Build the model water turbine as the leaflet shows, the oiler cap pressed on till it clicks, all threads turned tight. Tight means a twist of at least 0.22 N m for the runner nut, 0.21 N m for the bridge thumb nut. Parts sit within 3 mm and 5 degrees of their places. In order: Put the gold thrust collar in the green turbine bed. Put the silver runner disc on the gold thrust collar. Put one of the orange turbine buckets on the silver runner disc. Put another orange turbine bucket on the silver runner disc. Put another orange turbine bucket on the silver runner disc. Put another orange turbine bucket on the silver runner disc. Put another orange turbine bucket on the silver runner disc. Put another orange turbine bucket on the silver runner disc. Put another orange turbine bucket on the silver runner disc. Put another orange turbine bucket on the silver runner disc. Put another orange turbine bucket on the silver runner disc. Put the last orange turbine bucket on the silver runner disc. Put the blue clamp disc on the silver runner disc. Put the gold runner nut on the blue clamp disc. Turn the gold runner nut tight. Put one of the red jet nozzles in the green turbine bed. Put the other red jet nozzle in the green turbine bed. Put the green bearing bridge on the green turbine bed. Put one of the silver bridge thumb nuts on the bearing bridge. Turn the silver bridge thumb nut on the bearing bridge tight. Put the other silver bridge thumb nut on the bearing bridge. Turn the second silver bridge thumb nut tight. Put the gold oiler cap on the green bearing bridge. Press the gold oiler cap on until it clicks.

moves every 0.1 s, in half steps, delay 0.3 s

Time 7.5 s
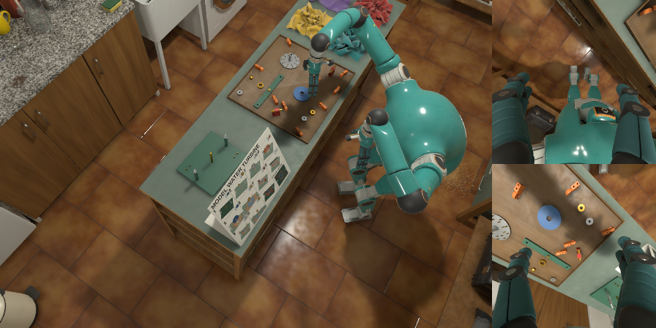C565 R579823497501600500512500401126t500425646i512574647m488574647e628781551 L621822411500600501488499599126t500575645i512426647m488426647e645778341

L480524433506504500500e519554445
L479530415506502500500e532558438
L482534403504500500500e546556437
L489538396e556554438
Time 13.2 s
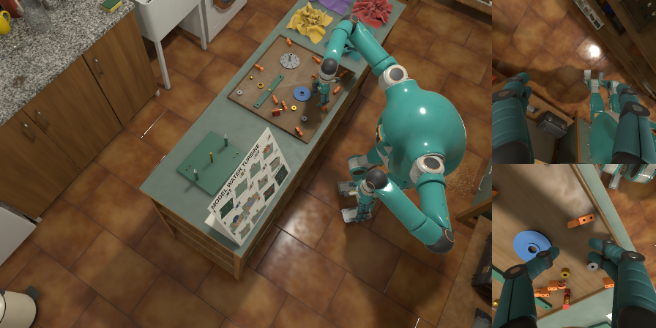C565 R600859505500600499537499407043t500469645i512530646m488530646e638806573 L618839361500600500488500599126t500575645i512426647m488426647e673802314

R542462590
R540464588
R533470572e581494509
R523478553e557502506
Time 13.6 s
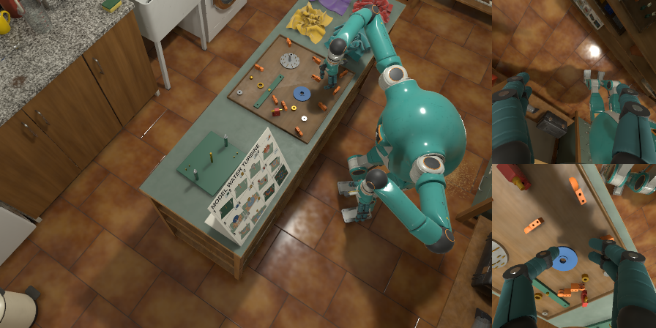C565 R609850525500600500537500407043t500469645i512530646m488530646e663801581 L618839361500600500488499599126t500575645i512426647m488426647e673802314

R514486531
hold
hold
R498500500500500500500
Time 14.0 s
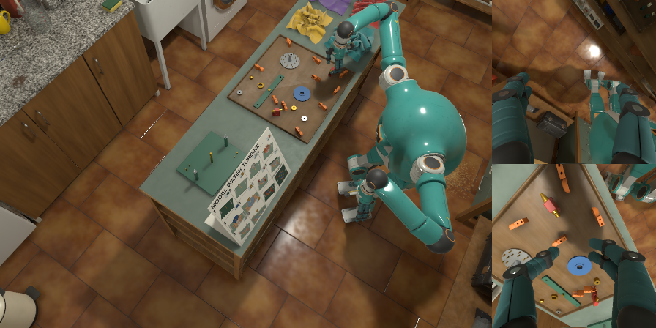C565 R616844539500600500537500407043t500469645i512530646m488530646e676800582 L618839361500600500488500599126t500575645i512426647m488426647e673802314

hold
hold
B501501500
B504504499
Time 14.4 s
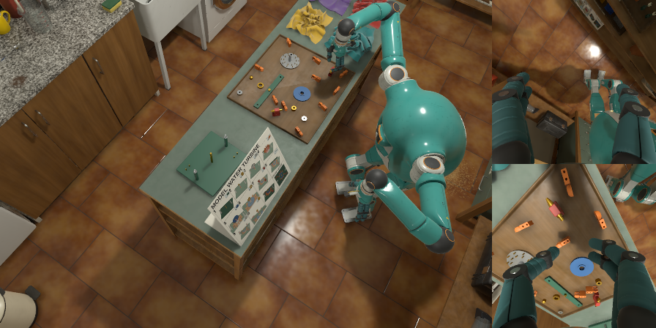C565 R616844540500600500537500407043t500469645i512530646m488530646e676800582 L618839361500600500488500599126t500575645i512426647m488426647e673802314

B509509497
L498502496500500498500 B513513496
R498500496 B517516495
B520520494
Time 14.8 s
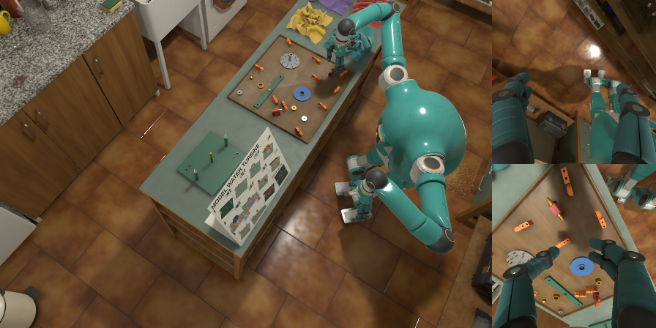C565 R615844539500600499537500407043t500469645i512530646m488530646e675800580 L618839360499600500488500599126t500575645i512426647m488426647e671802312

B523523492
B526526491
B529528491
B532531490
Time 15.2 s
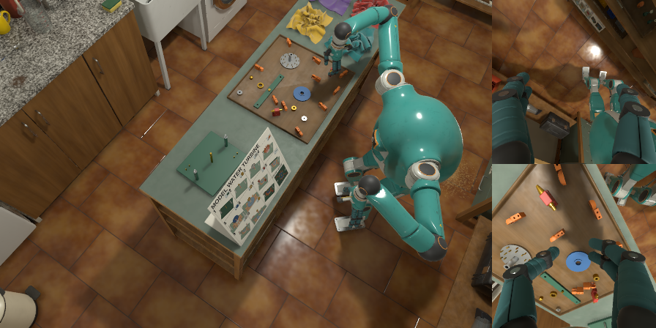C565 R610844532500600499535500406043t500469645i512530646m488530646e670800571 L609839353500600500490500599126t500575645i512426647m488426647e660802303

B534533489
B536535489
B537536489
B538537488
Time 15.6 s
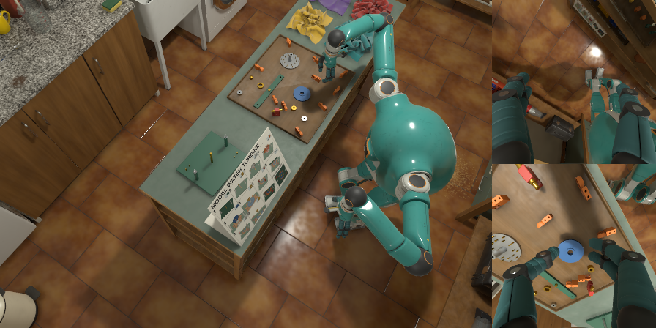C565 R601844521500600499532500405043t500469645i512530646m488530646e662800557 L594839342500600500493500600126t500575645i512426647m488426647e643802290

B538537488
B538537488
B538537488
B537536488
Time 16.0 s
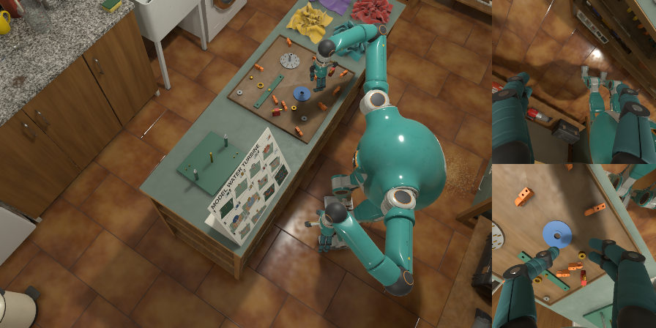C565 R588844506500600500529500404043t500469645i512530646m488530646e651800541 L576839328500600500496500600126t500575645i512426647m488426647e623802274

B536534489
B535533489
B533532490
B529529491
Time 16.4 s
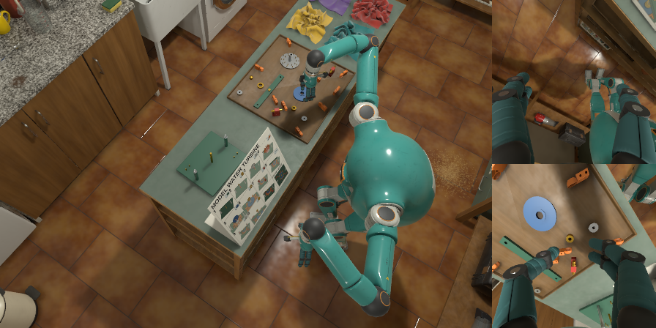C565 R576844493500600500526500403043t500469645i512530646m488530646e640800525 L556839315500600500500500600126t500575645i512426647m488426647e602802260

L502500502 B527527491
B524523492
B521520493
B517516495
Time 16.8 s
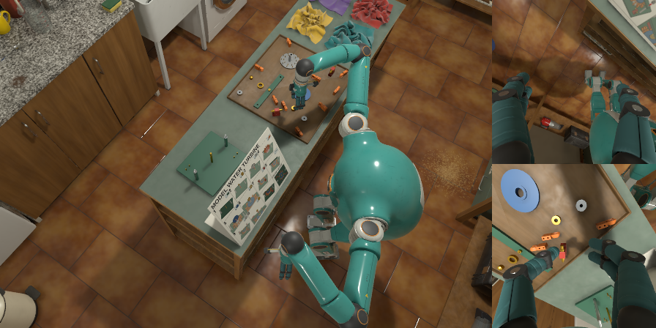C565 R565844482500600500523500403043t500469645i512530646m488530646e630800513 L540839304500600500503500600126t500575645i512426647m488426647e585802249

B513513496
B509509497
B505505498
hold
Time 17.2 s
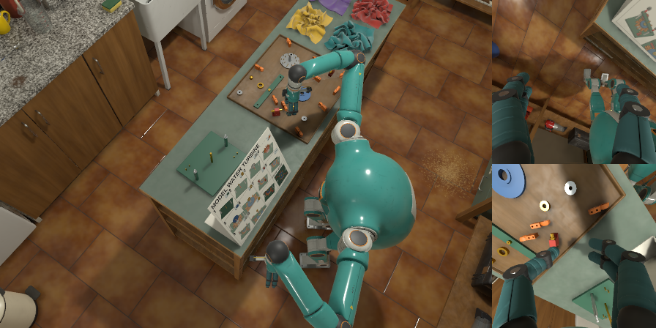C565 R557844475500600500521500402043t500469645i512530646m488530646e624800506 L529840298500600500505500600126t500575645i512426647m488426647e574802242

hold
hold
hold
hold
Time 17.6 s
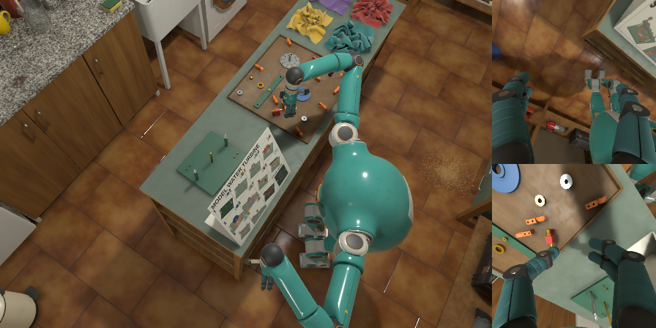C565 R556844474500600500520500402043t500469645i512530646m488530646e623800505 L527839297500600500505500600126t500575645i512426647m488426647e572802241

R509510512
R521524528500498500500
R534538545500496500500
R541548558500496500500
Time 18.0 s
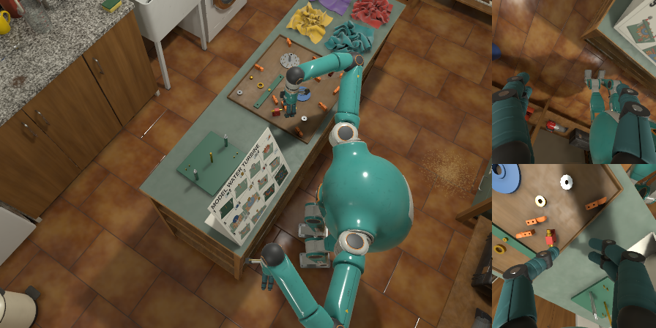C565 R556844474500600500520500402043t500469645i512530646m488530646e625800504 L527839297500600500505500600126t500575645i512426647m488426647e572802241

R544550563500496500500
R543548559e561508479
R535544549502498500500
R526538537502496500500
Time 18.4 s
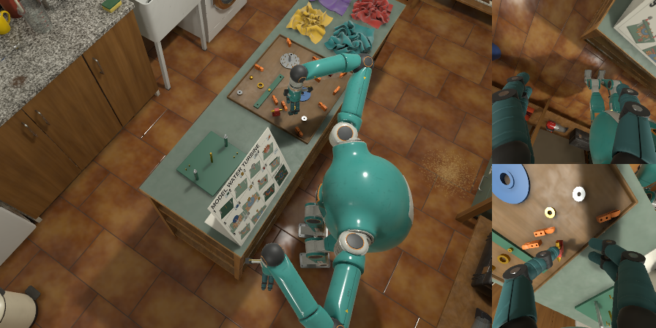C565 R564853485500600499523499403044t500469645i512530646m488530646e639800500 L528839297500600500505500600126t500575645i512426647m488426647e572802241

R516530523
R509524510
R503514503
hold
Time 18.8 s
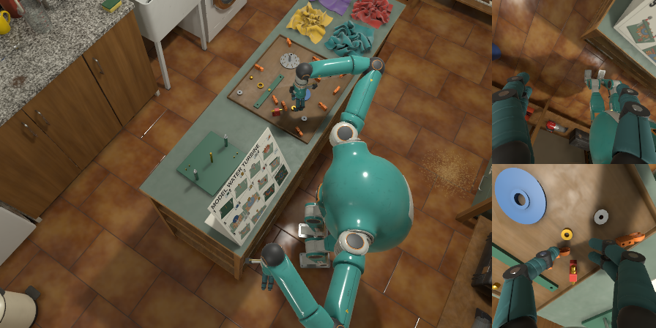C565 R571862495500600500525500403044t500469645i512530646m488530646e646801497 L527839297500600500505500600126t500575645i512426647m488426647e572802241

hold
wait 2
R497518505t500504500i500496500m500496500
R496534509
R496540507t500504500i500496500m500496500
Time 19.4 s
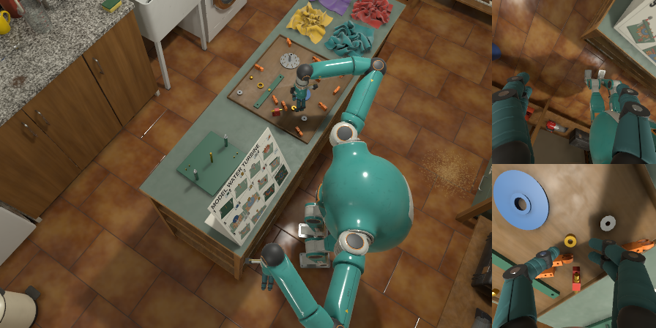C565 R572865496500600500525500403044t500469645i512530646m488530646e646800497 L527839297500600500505500600126t500575645i512426647m488426647e572802241

R495540505t500504500i500496500m500496500e489504507
R499532502t500504500i500496500m500496500e491506506
R499522502t500504500i500496500m500496500
R500512500t500504500i500496500m500496500
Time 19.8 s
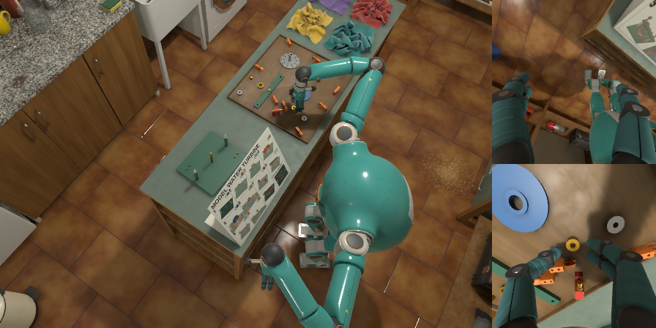C565 R571872497501600500525500403036t500473645i512526646m488526646e644800498 L527839297500600500505500600126t500575645i512426647m488426647e572802241

Rt500504501i500496501m500496501
Rt500504501i500496501m500496501
Rt500504500i500496500m500496500
Rt500506500i500494500m500494500
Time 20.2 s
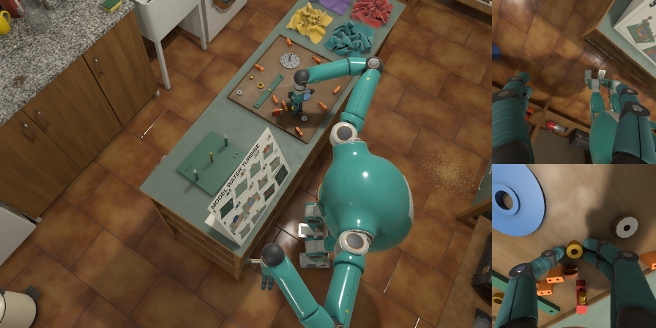C565 R571876497500600500525500403026t500478645i512521646m488521646e644801499 L527839297500600500505500600126t500575645i512426647m488426647e573801241

Rt500506500i500494500m500494500
Rt500501500i500498500m500495500
Rt500504498i500497499m500498499
Rt500509496i500493497m500495497
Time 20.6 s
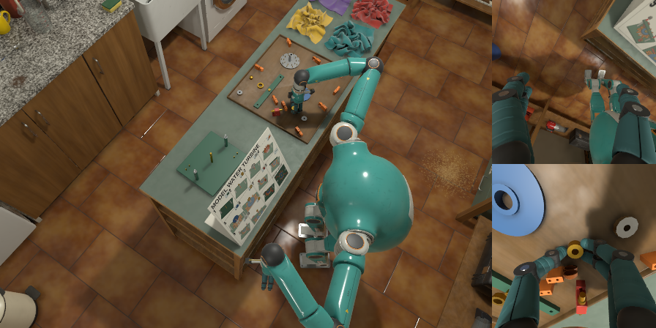C565 R571876497500600500525500403017t500483646i512517647m488516647e644801498 L527839297500600500505500600126t500575645i512426647m488426647e573801241

Rt500514494i500490496m500492496
R500498500i500490496m500491496
R500478498t500513495i500489496m500491497
R492454494
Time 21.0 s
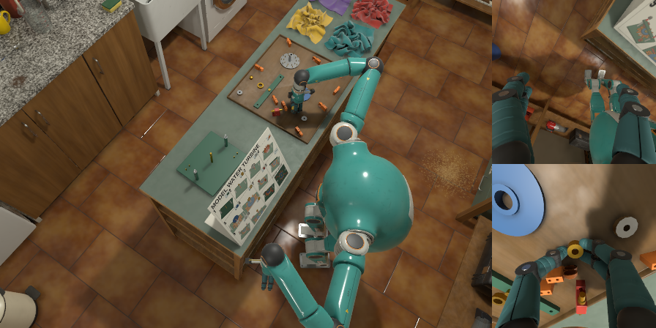C565 R571876497500600500525500403014t500484645i512516647m488515646e644801498 L527839297500600500505500600126t500575645i512426647m488426647e573801241

R472438478
R447434461e450504523
R428446448e421508532
R417460440
